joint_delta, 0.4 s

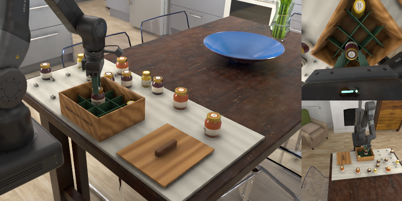R joints -16 29 115 0 37 60, 403 32 126, 0 0 -100, -69 -73 0, 38. Torso joints 447. Base. Camera -188 -888 697, 59 63 -50, 74 -67 2

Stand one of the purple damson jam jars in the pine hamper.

R499549515496432505515 B500500500
